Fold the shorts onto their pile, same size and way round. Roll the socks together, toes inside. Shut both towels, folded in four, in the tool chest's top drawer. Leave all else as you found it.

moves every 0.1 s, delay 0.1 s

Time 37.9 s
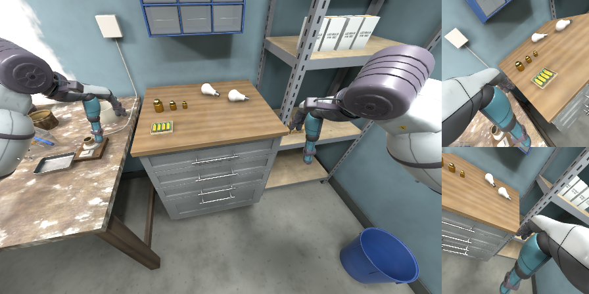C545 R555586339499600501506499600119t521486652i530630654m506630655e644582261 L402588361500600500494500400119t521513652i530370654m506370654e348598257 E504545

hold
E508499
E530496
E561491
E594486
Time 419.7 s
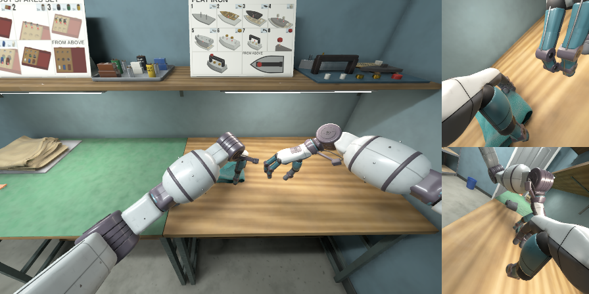C538 R558637375480598501402480505055t521521653i530595655m506596654e641583276 L517650390498600496466496406105t521503653i530380655m505374655e420621300 E500537

L497475498503500498500t500498500i500502500m500505500e491494503
L484480494503501499500t500495500i500505500m500507500e479496497
L469487490503501499500t500492500i500508500m500510500e468500489
L462491487502502499500t500490500i500511500m500511500e462502484
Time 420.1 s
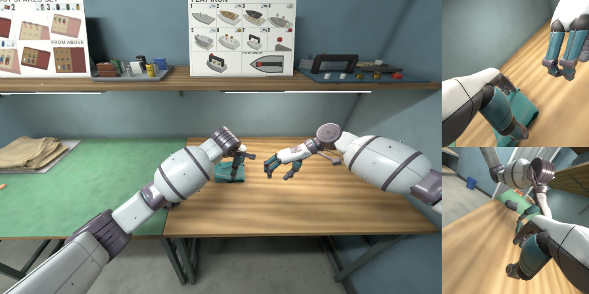C538 R558637375479598501402479505055t521521653i530595655m506596654e641583276 L512641388500600502465502406096t521499653i530385655m506382655e415620300 E500537

L461491487502502499500t500489500i500511500m500511500e462501483
L462490488502502499500t500488500i500510500m500511500e462499483
L463490488502502498500t500489500i500510500m500511500e462498482
L463491487502502499500t500490500i500510500m500511500e463497480
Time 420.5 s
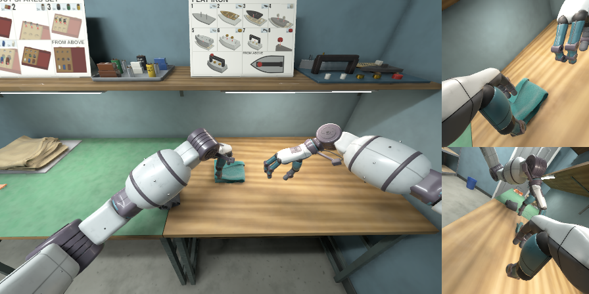C538 R558637375480598501402479505055t521521653i530595655m506596654e641583276 L496637383502600506462506408069t521486653i530398655m506396655e399620293 E500537

L462491487502502499500t500493500i500505500m500505500e463495479
L462491488502502499500t500498500i500504500m500505500
L462492487502502499500t500498500m500504500
L462490488503502499500t500498499i500505499m500503499
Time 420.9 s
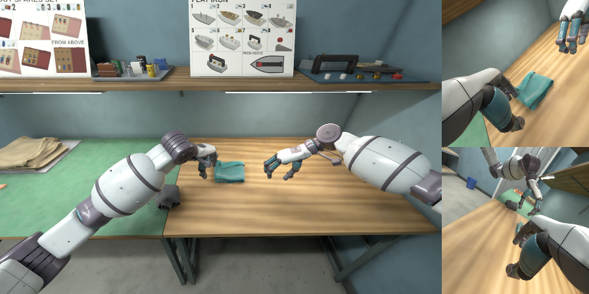C538 R559637375480598501402479505055t521521653i530595655m506596654e641583276 L478632377505599510459511409053t521479653i530406655m506405655e379618281 E500537

L465491489502501499500t500501500i500501500m500501500
L479495493501501499500t500499500m500501500
L493499498
Lt500499500
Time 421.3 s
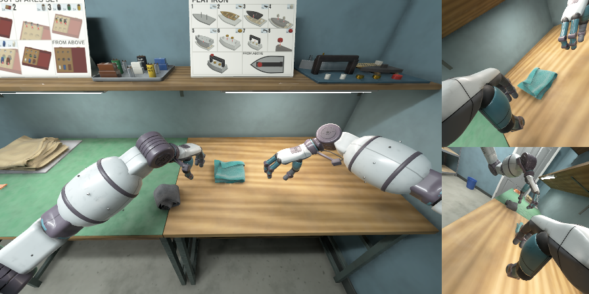C538 R559637375480598501402480505055t521521653i530595655m506596654e642584276 L468629374506599513458515410051t521478653i529407655m506407655e370615275 E500537

hold
hold
hold
R494499503499508500500t500503500i500497500m500497500 L486498494501499500500
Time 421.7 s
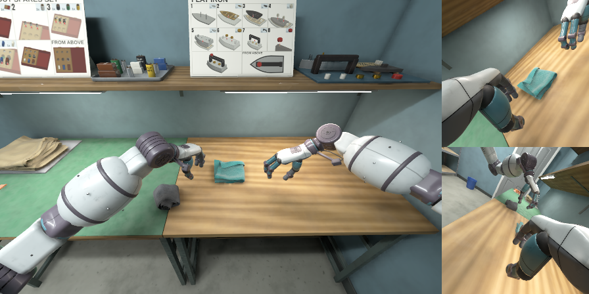C538 R558637375480598501402480505055t521521653i530595655m506596654e641583276 L468630374506599513458514410050t521477653i529407655m506407655e370615274 E500537

R489498507498516501500t500507500i500495500m500493500 L473496490
R486497507498518501500t500505500m500494500e506495495 L466494488501499499500
R486497507498519501500t500504500i500495500m500495500 L467494488502499499500e471486476
R485497507498519501500t500503500i500495500m500495500 L468495488502498499500
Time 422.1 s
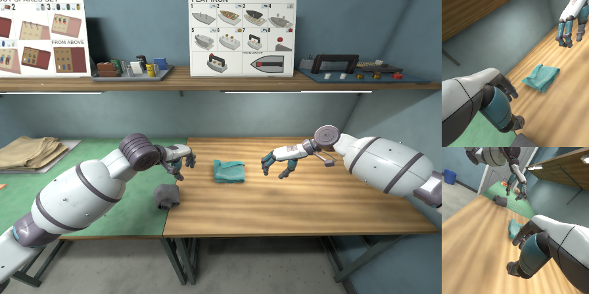C538 R554636378479598503406480527044t522526653i530591654m506590654e643582275 L457627370506599515459516410050t521477653i529407655m506407655e362613268 E500537

R486498507498519501500 L469494488
R486498508499519501500t500503500 L468495488501499499500
R486497508499519501500i500498500 L467495489502498499500
R486497507498519500500t500508499i500494499m500498500 L468495489
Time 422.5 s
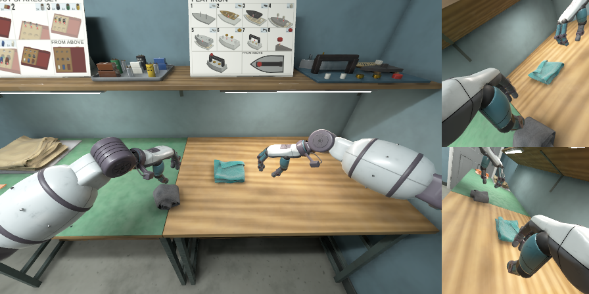C538 R548635381480598505418480553037t522528653i530586654m506586654e644580274 L443625365507598518462519410050t521477653i529407655m506407655e350606256 E500537

R486498507498519500500t500501500i500499500m500501500 L470495489501499499500
R486501507499518502500t500504500i500498500m500499500 L482497493
R487503506499517503500t500498500i500503500m500501500 L494499498
R488504506499517503500t500498500i500502500e496503504
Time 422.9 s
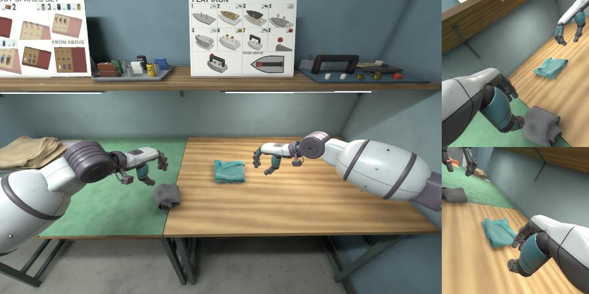C538 R542635385480598507436481574032t522532653i530583654m506585654e644579276 L433623361508598519463521409050t521477653i529407655m506407655e342598246 E500537

R487503507499517503500
R486502507499516503500
R485503505499516503500
R486504505499517502500
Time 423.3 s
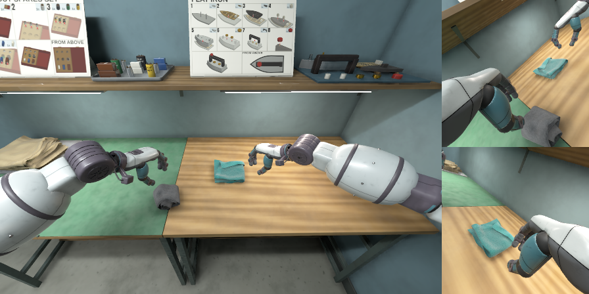C538 R536636388477597510457481588035t521530653i530585654m506586654e641582277 L433623361508598519463521409050t521477653i529407655m506407655e341598246 E500537

R487504506499517502500
R487504506499517503500
R486504506499517503500
R486504506499517502500e482518509
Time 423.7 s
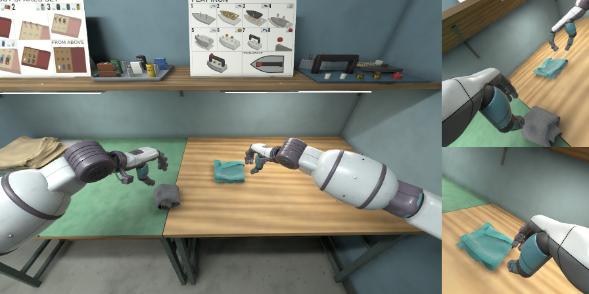C538 R530638390476596514482481597035t521530653i530585654m506586654e635590279 L433623361508598519463521409050t521477653i529407655m506407655e341598246 E500537

R487503506499517502500e481516510
R487503506499517503500e480517511
R487505505499516503500e479518510
R490509503499510501500
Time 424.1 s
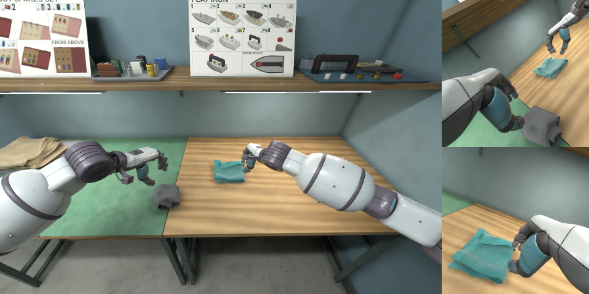C538 R525639393476595519508482598035t521530653i530585654m506586654e628597284 L433623361508598519463521409050t521477653i529407655m506407655e341598246 E500537

R494511501
R497514500
R498514500
R498514499
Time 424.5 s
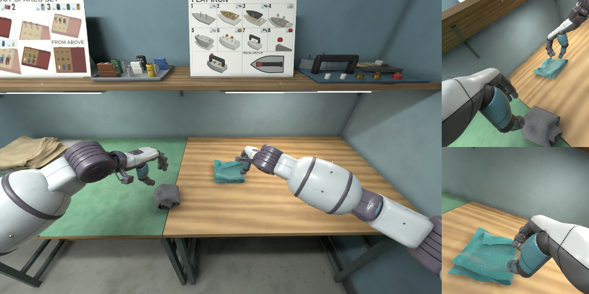C538 R522644394476595520514483598035t521530653i530585654m506586654e623602285 L433623361508598519463521409050t521477653i529407655m506407655e341598246 E500537

R497513499
R497513500
R497512500
R498508500
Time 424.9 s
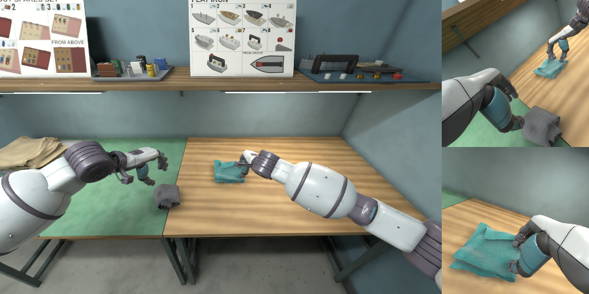C538 R521649394477595520514483598035t521530653i530585654m506586654e621605284 L433623361508598519463521409050t521477653i529407655m506407655e341598246 E500537

Rt500499501e500499501
hold
hold
hold
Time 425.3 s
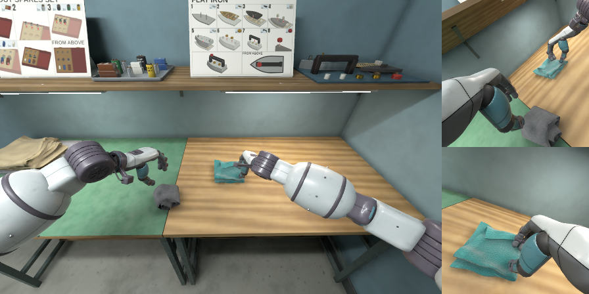C538 R521649394476595520513483598034t521531653i530585654m506586654e621605285 L433623361508598519463521409050t521477653i529407655m506407655e341598246 E500537

hold
Rt501498501 L500501501
L499501502
Rt501497501m500500501
L500501501
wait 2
R500506502499500500500t501494500i500503500m500503499
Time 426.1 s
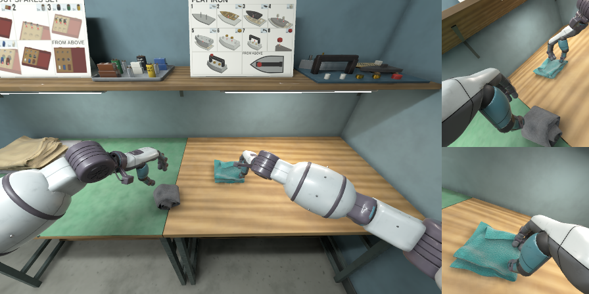C538 R521649394476595519513483598034t521531653i530585654m506586655e621605285 L433623361508598519463521409050t521477653i529407655m506407655e341599246 E500537

R500506503497500500500t501495500i500501500m500502499
R500506504497500500500t501491500i500504500m500506499
R499505504t501493500i500502500m500504500
R500505504499500500500t501490500i500505500m500507500
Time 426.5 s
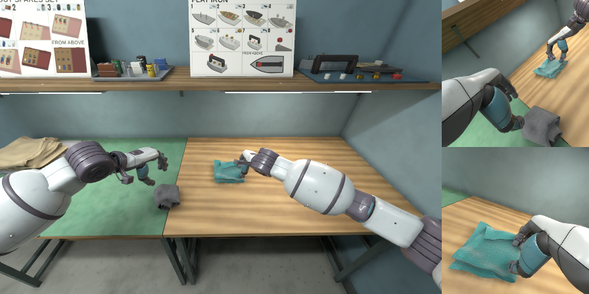C538 R521650395476596516513487598041t521528653i530588654m506589654e620604286 L433623361508598519463521409050t521477653i529407655m506407655e341599246 E500537

R500505504i500503501m500505501
R500505504499501501500t501489501i500505501m500508501
R500505503i500503500
R500505503499500500500t501488501i500506500m500508501
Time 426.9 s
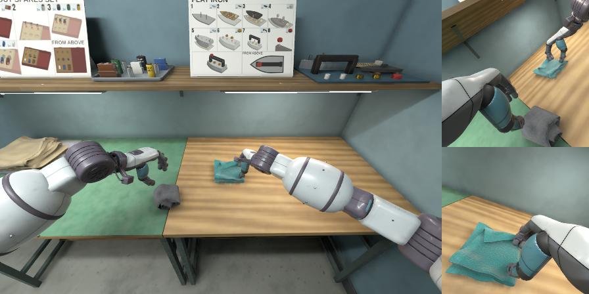C538 R521650397476596514514489598052t521522653i530592655m506595654e619604287 L433623361508598519463521409050t521477653i529407655m506407655e341599246 E500537

R500505503t501491500i500504499m500504500
R500505503t501488500i500508500m500506500
R499505503500500500500t500490500m500504500
R499505503t500488500i500509500m500507500
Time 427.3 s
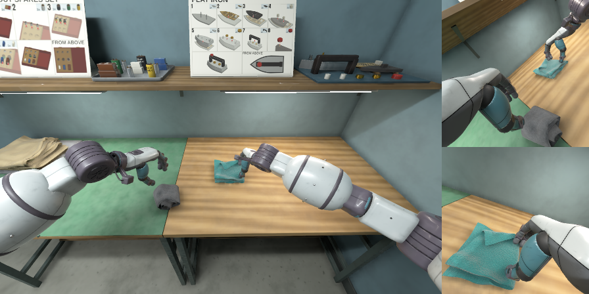C538 R522650398476596513514490599063t522516653i530598654m506601654e619603288 L433623361508598519463521409050t521477653i529407655m506407655e341599246 E500537

R500505503500500500500m500505500
R500505503499500500500t500487500i500508500m500507500
R499505502t499484499i500510499m500509499
R499504501i500509499m500505500
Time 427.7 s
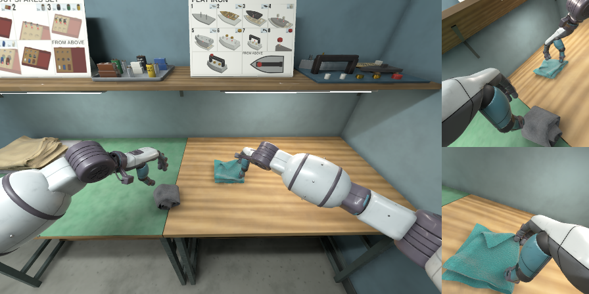C538 R522650400475596511513492599077t523509653i530607655m506608654e618603289 L433623361508598519463521409050t521477653i529407655m506407655e341599246 E500537

Rt499489499m500499500
Rt499503501i500496501m500498501
Rt499515501i500488501m500496500
Rt500524500i500483501m500494500
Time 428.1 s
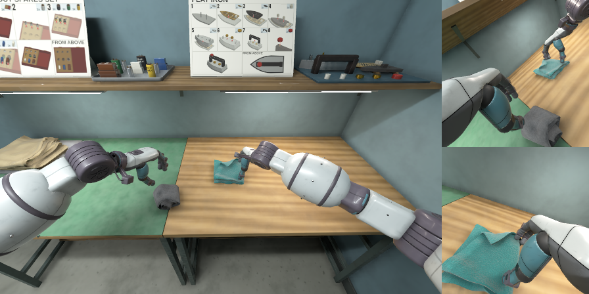C538 R521650400475596511514492599087t523503653i530611654m506609655e618603290 L433623361508598519463521409050t521477653i529407655m506407655e341599246 E500537

Rt500528498i500483499m500492499
R501505501t500520498m500493499
Rt499513498i500491499m500491499
Rt499505499m500492500
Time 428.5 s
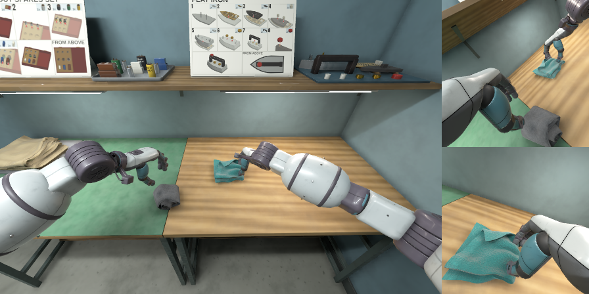C538 R521650400475596511513492599047t524528652i530592654m506600653e618603289 L433623361508598519463521409050t521477653i529407655m506407655e341599246 E500537

Rt498501500i500497500
Rt498499501m500496501
hold
Rt498498501
Ri500499501m500498500
hold
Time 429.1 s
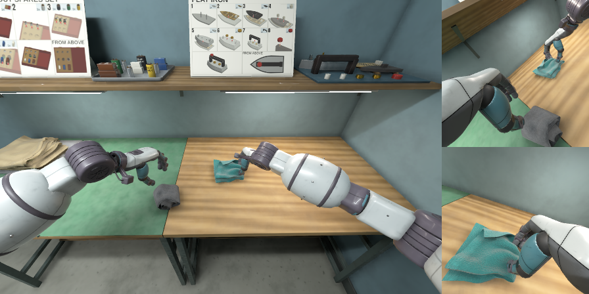C538 R521650400475596511514492599042t523529653i530590654m506592654e618603289 L433623361508598519463521409050t521477653i529407655m506407655e341599246 E500537

Rt498498500
R501504503499500500500t498494500i500503500m500503500
R501504505497500500500t498497500i500501500m500499500
R501504506497500500500t498494501i500504500m500503500
R501505505498500500500t498497501i500502500m500500501
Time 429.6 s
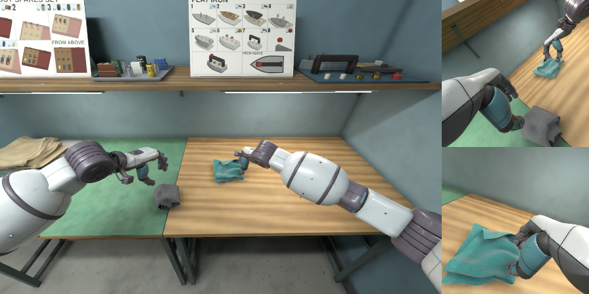C538 R521650401475596508514495599046t523525653i530591655m506592654e617602290 L433623361508598519463521409050t521477653i529407655m506407655e341599246 E500537

R502504504t498494500i500506500m500504500
R502505503499500500500t498498500i500502500m500501500
R501505504499500500500t497495500i499505500m500503500
R501505504499500500500i499503500m500501500
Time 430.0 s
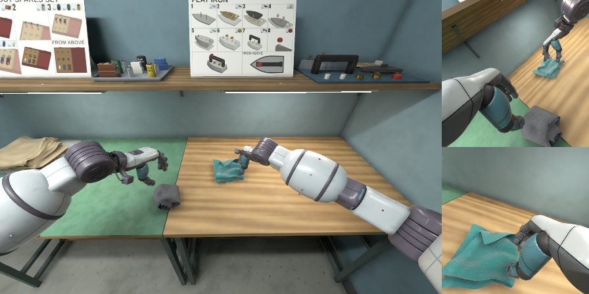C538 R522650403474596506514498599055t523520653i530596655m506595655e616602292 L433623361508598519463521409050t521477653i529407655m506407655e342599246 E500537

R501505504t497494500i499507500m500504500
R501505503500500499500t497496500i500504500m500501500
R501505503500500499500t496494500i500506500m500504500
R502505503t496496500m500502500
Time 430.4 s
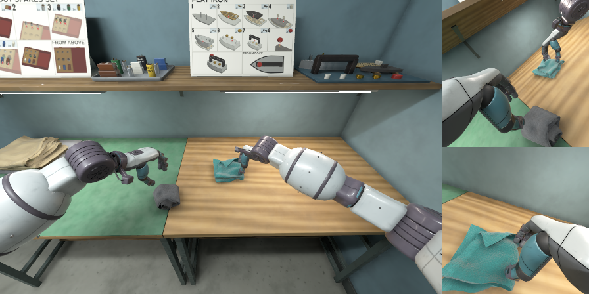C538 R522651404474597505514499599063t523516653i529600655m506598655e615602293 L433623361508598519463521409050t521477653i529407655m506407655e342599246 E500537

R502505504500500500500t496493499i500507499m500505500
R502505503t496490499i501509499m500507500
R502505502500500499500t496487499i501512499m500511500
Rt496484499i501514499m500513500
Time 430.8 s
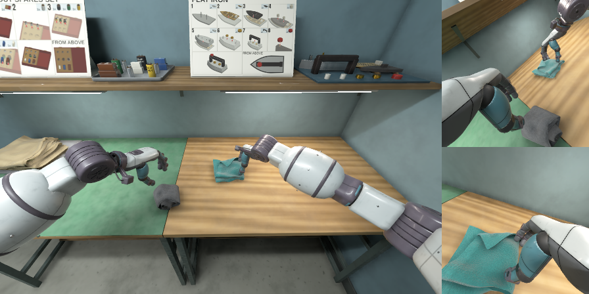C538 R522651405474596504514500599077t522509653i530608654m506604655e614601294 L433623361508598519463521409050t521477653i529407655m506407655e342599246 E500537

Rt497482498i500516499m500512500
Rt497480498i500516499m500511500
Rt498480497m500510500
R500504499t499485496i500502501m500511500
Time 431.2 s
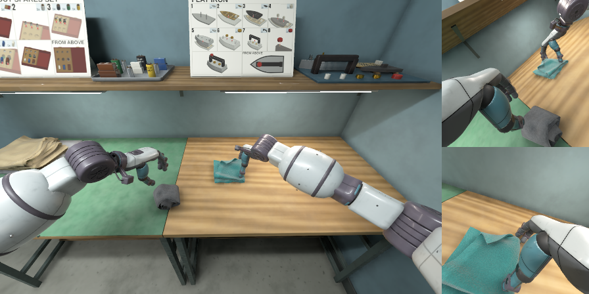C538 R522651405474597503514500599114t519489652i530628653m506619655e614601294 L433623361508598519463521409050t521477653i529407655m506407655e341599246 E500537

Rt500489495m500509500
Rt501494497i500499501
R500497499t501503501i500497501m500499500e502496501
R500488499501499497500t501509504m500497500e502491504
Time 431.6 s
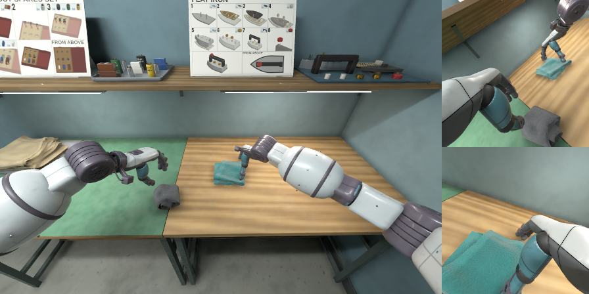C538 R522651405475597503514500599119t520477647i530629654m505629655e614601294 L433623361508598519463521409050t521477653i529407655m506407655e341598246 E500537

R500480500502498495500t501512505e501489506
R499477500502498494500t501511504e500488507
R499477500501499494500t501506502e499488508
R498476500501499494500e499488508
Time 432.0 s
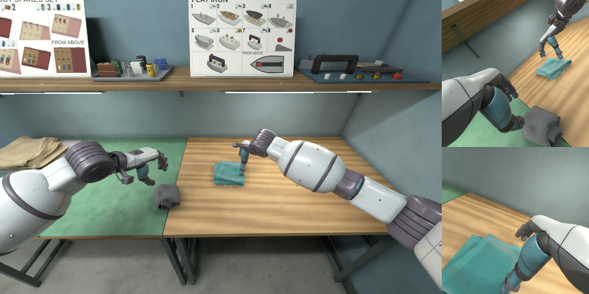C538 R522643405482598505512497599116t521489652i530626655m506626655e614597296 L433624361508598519463521409050t521477653i529407655m506407655e341599246 E500537

R499481500501499495500
hold
R500498500
hold
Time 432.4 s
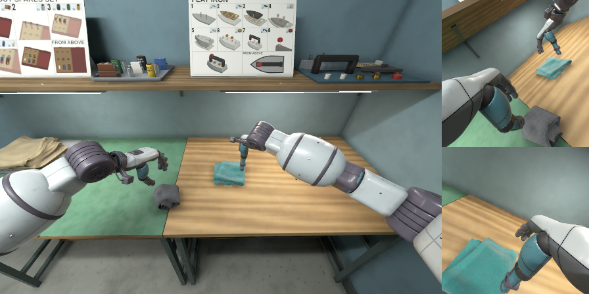C538 R522637405487599506511495599115t522490653i530626655m506626655e614593298 L433623361508598519463521409050t521477653i529407655m506407655e342599246 E500537

hold
R498500494501499499500t500505501i500497500m500498500
R496501488502499498500t500508501i500493500m500494500
R495501485502499498500t500511500i500490500m500491500
R495500485502498498500t500511500i500490500m500489500
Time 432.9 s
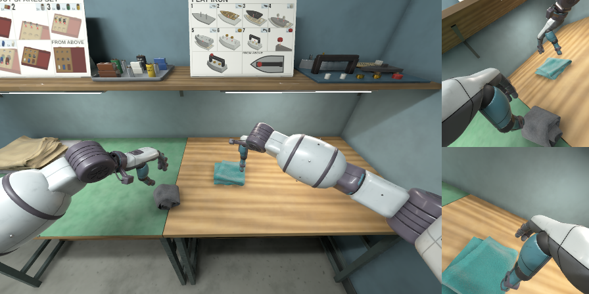C538 R522637402488599508510493599108t522494654i530622655m506624655e615594297 L433623361508598519463521409050t521477653i529407655m506407655e341598246 E500537

R495500485502498498500t500510500i500490500m500489500
R495501485501498497500t499509500i500490500m500489500
R495501485501499497500t500504500i500491500m500490500e503499498
R495501486502499498500t500503500i500496500m500495500e504499498
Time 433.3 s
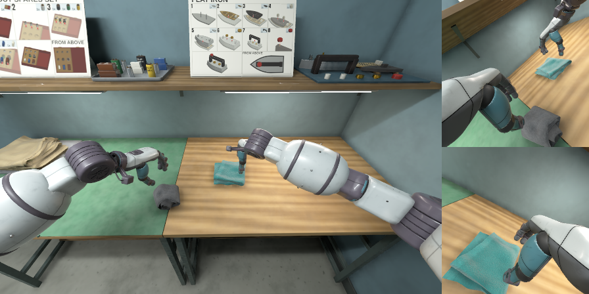C538 R519637396491599510507490599082t522507654i530609655m506610655e616595296 L433623361508598519463521409050t521477653i529407655m506407655e341598246 E500537

R495500486502498498500t500503500i500497500m500497500
R496501485501498498500
R496500486501499497500t500503500
R495501485501499497500t500503500i500497500m500497500
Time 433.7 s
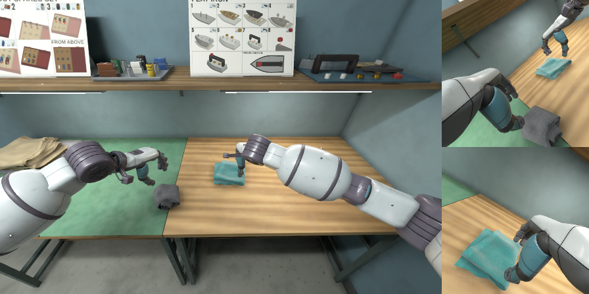C538 R518637390494599513504487599073t521511654i530604655m506604655e618595294 L433623361508598519463521409050t521477653i529407655m506407655e341598246 E500537

R494501485502498498500t500499500i500499500m500499500
R495501485502498498500t500501500i500499500
R495500486502499497500i500501500
R496500487501499498500t500501500
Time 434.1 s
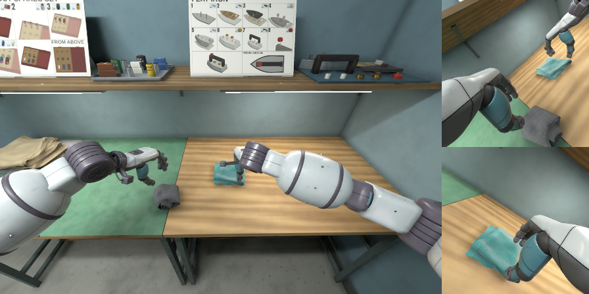C538 R516637383498599516502484599070t521512654i530602655m506603655e619597293 L433623361508598519463521409050t521477653i529407655m506407655e341598246 E500537

R497500492500499499500
R499501497
Re500496502
hold
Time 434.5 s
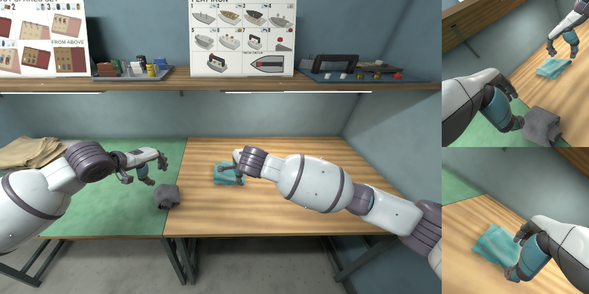C538 R515637380500599517500483599070t521513654i530603655m506603655e619597292 L433623361508598519463521409050t521477653i529407655m506407655e341598246 E500537

hold
R497501513498502500500t500501500i500499500m500498500
R494503525495504501500t500505500i500495500m500494500
R492504530494505501500t500508500i500492500m500491500
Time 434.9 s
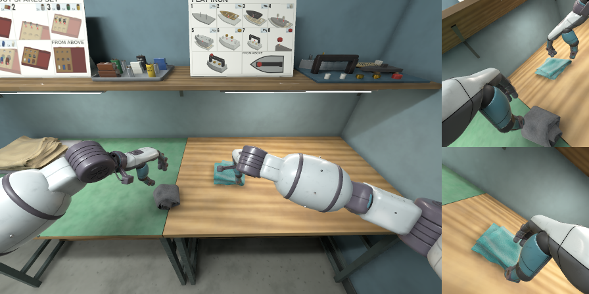C538 R513638383500599515502485599069t521513654i530603655m506602655e614597296 L433623361508598519463521409050t521477653i529407655m506407655e341599246 E500537

R492505530494506500500t500511500i500489500m500489500
R492503529494506500500t500510500i500495500m500494500e474496520
R493502529494505501500t500503500i500495500m500495500e475494519
R493503529494505501500t500503500i500497500e475495517
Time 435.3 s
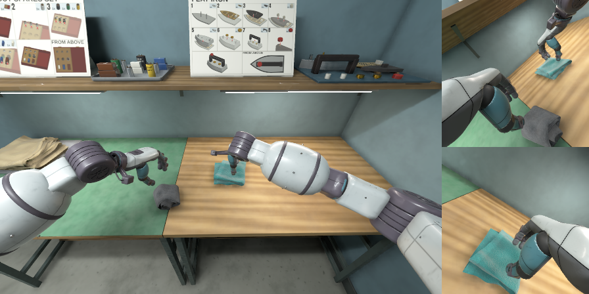C538 R511640394500600506510494599049t522523654i530593655m506592655e606596302 L433623361508598519463521409050t521477653i529407655m506407655e342598246 E500537

R492504529495505501500t500501499m500498499e473496516
R492504529495505500500t500507499i500494499m500497499
R493504529495506500500t500501500i500499500m500501500
R493504529495506501500m500501500
